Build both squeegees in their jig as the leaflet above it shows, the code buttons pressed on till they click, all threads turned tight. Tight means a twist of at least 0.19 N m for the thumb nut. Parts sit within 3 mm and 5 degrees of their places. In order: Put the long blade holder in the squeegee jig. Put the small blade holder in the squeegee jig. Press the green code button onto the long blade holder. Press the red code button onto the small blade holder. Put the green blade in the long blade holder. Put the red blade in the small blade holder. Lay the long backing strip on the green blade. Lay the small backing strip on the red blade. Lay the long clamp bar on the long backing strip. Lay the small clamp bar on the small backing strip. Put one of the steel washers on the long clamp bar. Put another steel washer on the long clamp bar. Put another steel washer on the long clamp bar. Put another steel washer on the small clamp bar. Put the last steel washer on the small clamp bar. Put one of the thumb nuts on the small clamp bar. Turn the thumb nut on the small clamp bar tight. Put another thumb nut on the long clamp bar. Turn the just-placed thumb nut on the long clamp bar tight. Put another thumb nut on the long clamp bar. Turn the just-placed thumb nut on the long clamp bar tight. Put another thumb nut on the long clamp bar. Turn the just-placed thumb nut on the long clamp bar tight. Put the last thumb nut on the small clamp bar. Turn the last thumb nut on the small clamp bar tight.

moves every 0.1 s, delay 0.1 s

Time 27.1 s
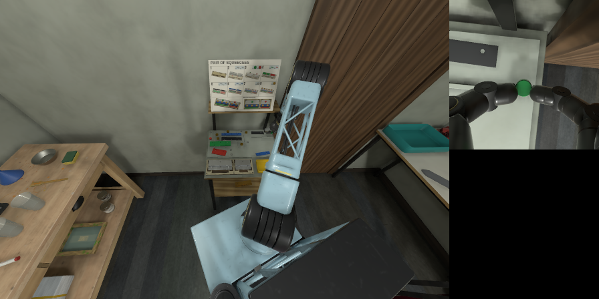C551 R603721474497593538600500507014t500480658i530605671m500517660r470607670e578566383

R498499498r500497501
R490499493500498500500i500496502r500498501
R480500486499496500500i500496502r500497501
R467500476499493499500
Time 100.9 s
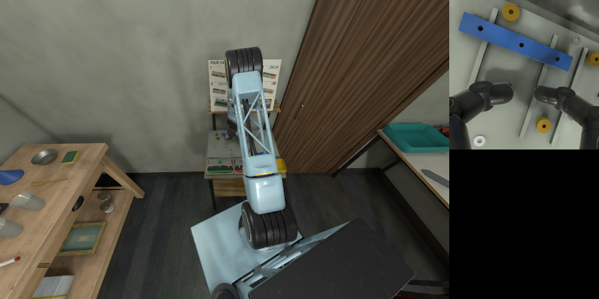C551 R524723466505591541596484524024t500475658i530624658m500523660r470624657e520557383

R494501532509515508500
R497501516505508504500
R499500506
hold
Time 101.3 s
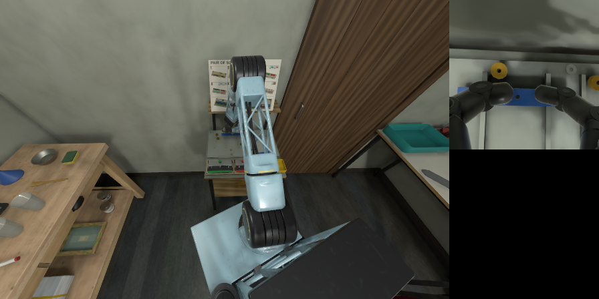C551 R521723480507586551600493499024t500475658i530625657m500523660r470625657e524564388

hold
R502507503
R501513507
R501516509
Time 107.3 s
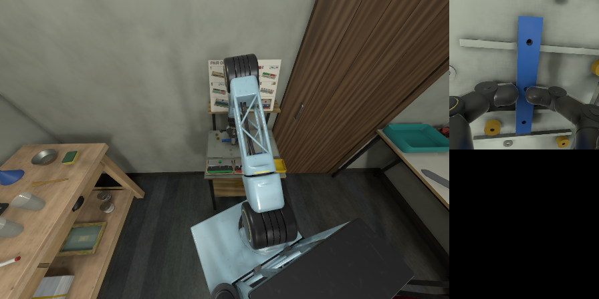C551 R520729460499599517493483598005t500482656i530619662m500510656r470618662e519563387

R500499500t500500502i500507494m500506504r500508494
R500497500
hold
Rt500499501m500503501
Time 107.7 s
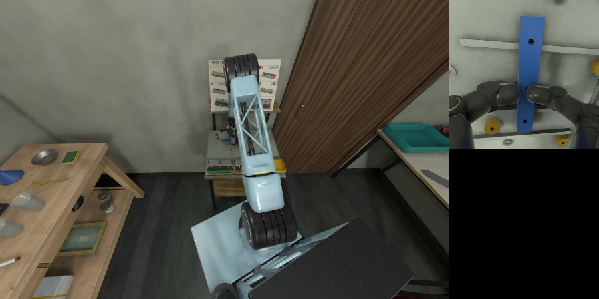C551 R520728460499599517493483598007t500483657i530622659m500514659r470623659e519562386

Rr500502498
R500498500
R500490498
R500483497t500498500m500502500r500503497
R500480496t500495500m500505500
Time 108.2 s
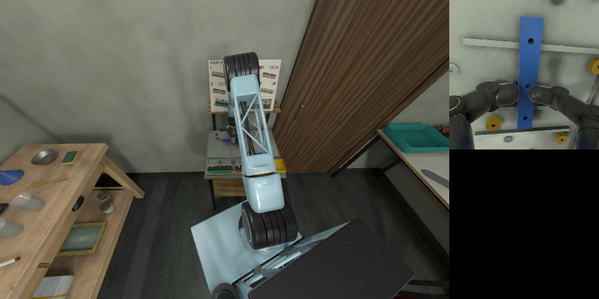C551 R520725459499599517493483598010t500482658i530624657m500515660r470622659e519561385

R501484497t500492500m500508500
R501491498
hold
hold
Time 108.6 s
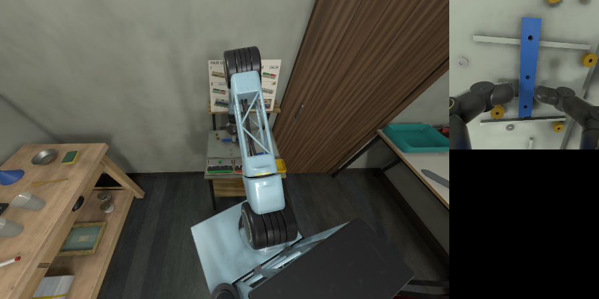C551 R520720458499599517493483598024t500475658i530624657m500523660r470622659e519556382

hold
R500509504503500500500
R499518507505500500500
R500522507504501500500
R499518505503500501500
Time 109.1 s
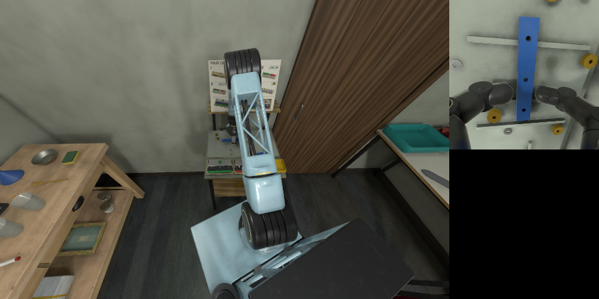C551 R520723460499598520493480598026t500474658i530624657m500524660r470622659e519558384

R499510503
hold
hold
Rt500504500m500498500r500502498
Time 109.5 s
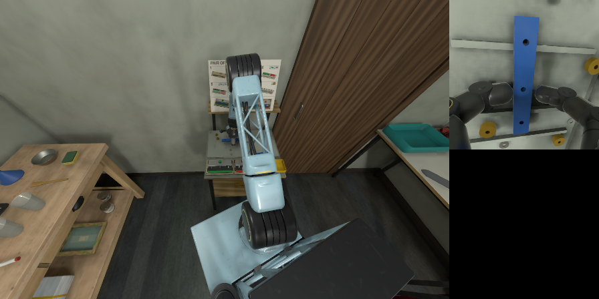C551 R520728461498597522493477597026t500474658i530624657m500524660r470622659e521562386

Rt500507500m500495500
hold
Rt500501500m500495500
Rm500499500
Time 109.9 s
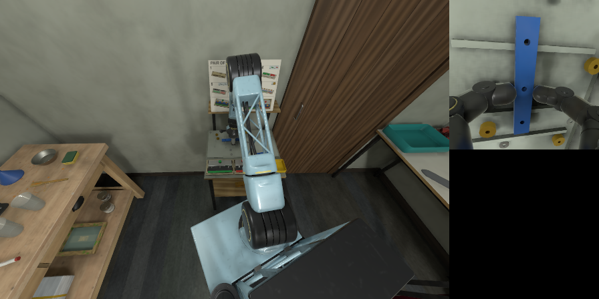C551 R520728461498597523493477597019t500478658i530624657m500521660r470622660e521562386

Rt500501499i500498502m500496498r500502498
Rt500504498i500493506m500493497r500498502
Rt500501500i500500499m500499500r500504497
Ri500502498
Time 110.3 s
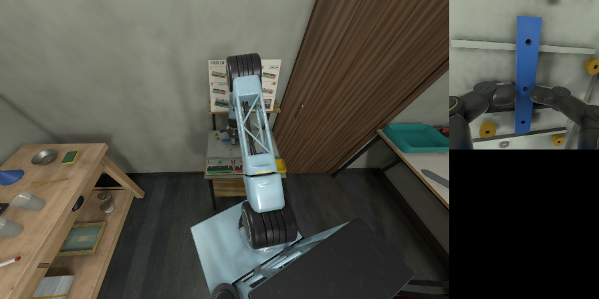C551 R520728461498597523493477597012t500480657i530622659m500516659r470620661e521562386

Rt500501500i500502498m500499500r500503497
R500499500t500504499i500495504m500494498r500497502
R500495500t500501500i500501499m500500501r500502498
R500491499r500503497
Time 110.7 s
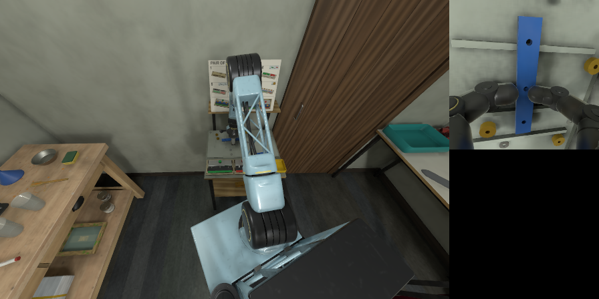C551 R520728461498597523493477597008t500481657i530622659m500514658r470620661e521562386

R500488499r500503497
R501487498r500503497
R501485498r500503497
R501484497r500504496
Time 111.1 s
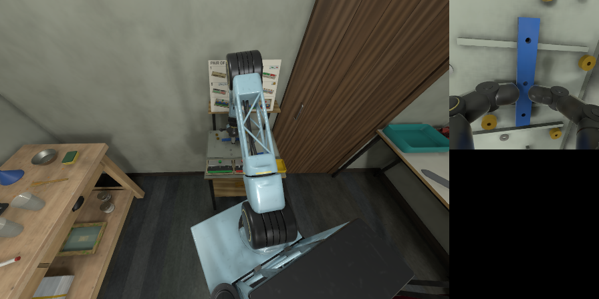C551 R520724461498597523493477597010t500482658i530624657m500515660r470617664e521558384

R500490497
Rr500505496
R500500500
hold
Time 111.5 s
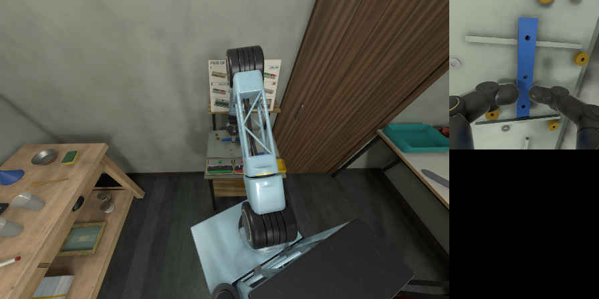C551 R520720460498597523493477597010t500482657i530624657m500515660r470616664e521555382

R500501500t500498500m500502500r500505496
R500507502t500495500m500506500r500505495
R500514505499500500500t500493500m500508500
R500516505
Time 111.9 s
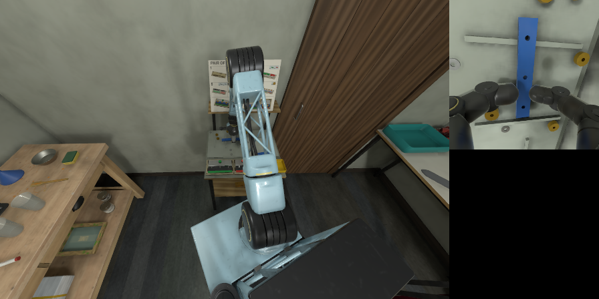C551 R520721460498597523493477597013t500480657i530624657m500517660r470622659e521556383

R500514504r500501499
R500513503
R500514503
R500510502t500499501
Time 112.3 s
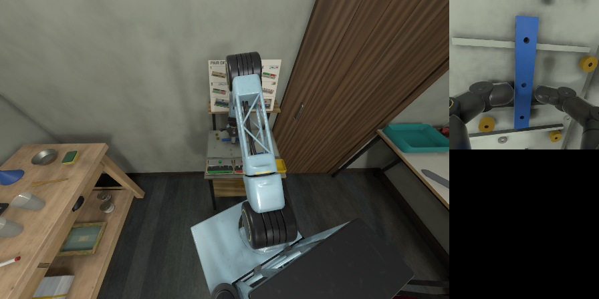C551 R520727462498598522493478597025t500475657i530624657m500523660r470625657e521561386

R500503501
hold
Rt500503500m500498500
Rt500506500m500495500
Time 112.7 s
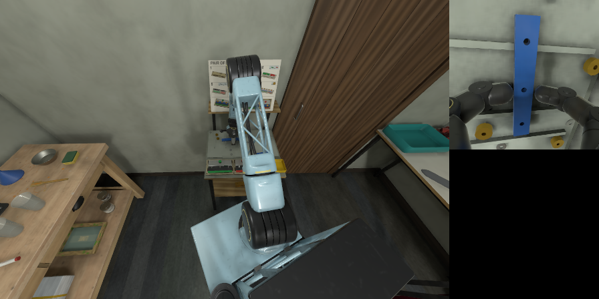C551 R520729463498598522493478597026t500474658i530624657m500524660r470624657e521563387

hold
Rm500495500
Rt500498500m500499500
Rt500500499i500499501m500496498r500498502
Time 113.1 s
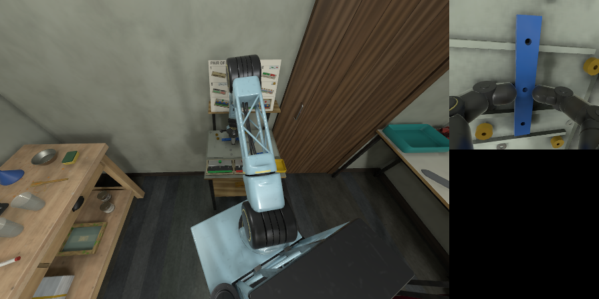C551 R520729463498598522493478597018t500479658i530624657m500520661r470624657e521563387

Rt500503497i500495505m500492496r500494505
Rt500505497i500493506m500490495r500493506
Ri500492506r500492506
R500496500t500506497i500492506m500490495r500492506
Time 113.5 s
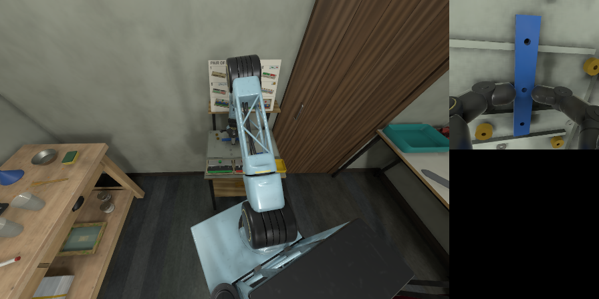C551 R520729463498598522493478597018t500478658i530619662m500519660r470619662e521563387

R500491500i500492506r500492506
R500487499i500492505r500492505
R500485498i500492505r500492505
R501484497i500492505r500492505
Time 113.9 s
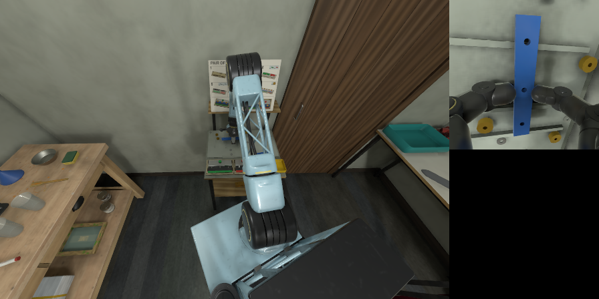C551 R520726462498598522493478597018t500478658i530609669m500519660r470609669e521561386

R501484497i500492505r500492505
R500489498i500492505r500492504
R500496499i500494503r500493503
Rr500495502
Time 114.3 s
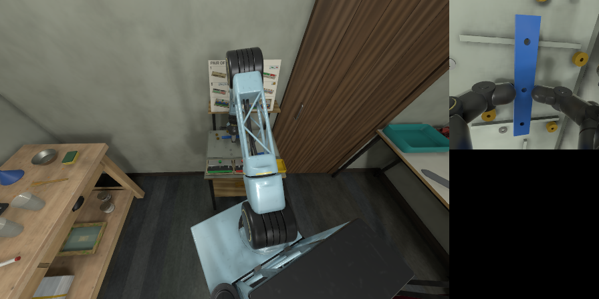C551 R520721462498598522493478597018t500478658i530600674m500519660r470599674e521557383

Rr500496502
R499499498i500498501
R495500487500501499500
R490500473
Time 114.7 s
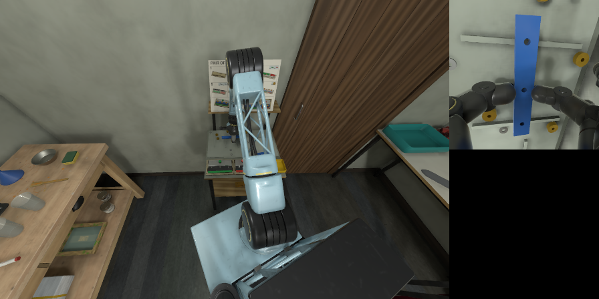C551 R520721461498598522493478597018t500478658i530597676m500519660r470595676e521557383

R483499456500501500500
R479499445
R477499438499501500500
R476499436
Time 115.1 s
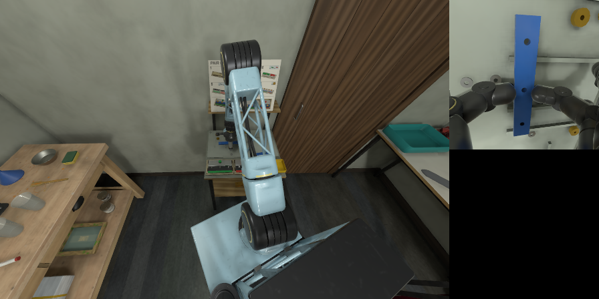C551 R513721442498597522494478597018t500478658i530596676m500519660r470594676e517550377

R476499436500501500500
R477500436500501500500
R477500437499501500500
R478500441499501499500
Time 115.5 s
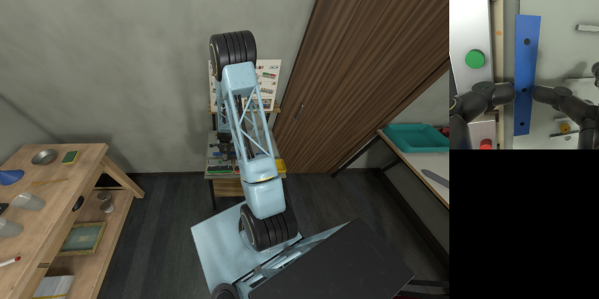C551 R503720416499597523496477597018t500478658i530596676m500519660r470594676e510543369

R483500453499501499500
R488500468499501500500
R494500484
hold
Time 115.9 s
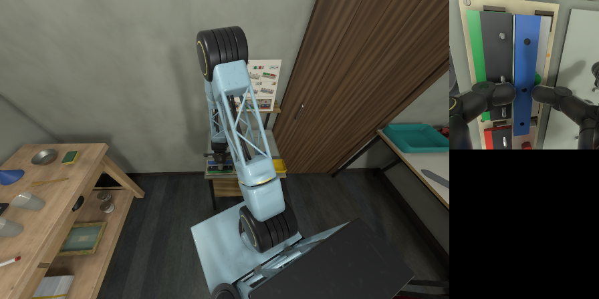C551 R497720398500597522497478597018t500478658i530596676m500519660r470594676e503539363

hold
hold
R501500492
R501502485499500500500
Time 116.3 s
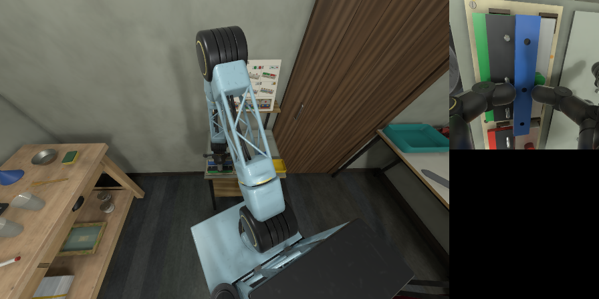C551 R497721398499598522497478598018t500478658i530596676m500519660r470594676e503539363

R501504486
R500506493
R500507498
R500506500
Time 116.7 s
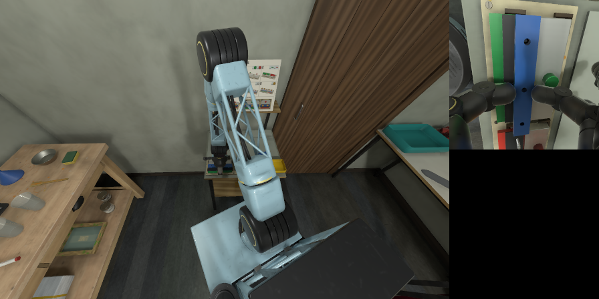C551 R497723393500598521497479598018t500478658i530596676m500519660r470594676e503540364

R500503501
hold
hold
R500504499
R500508500t500505498i500499500m500493497
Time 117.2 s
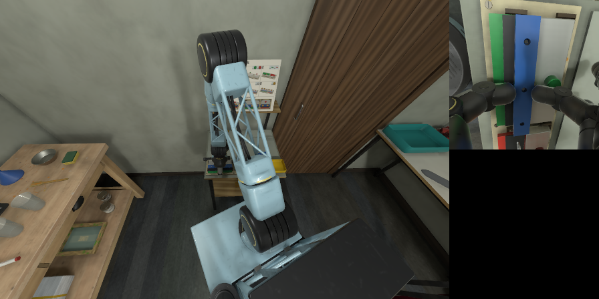C551 R497724393500598521497479598018t500478658i530596676m500519660r470594676e503542365

Rt500502499m500497499
R500502500t500499500i500501500m500501500
Ri500501500
Rt500498500m500502500
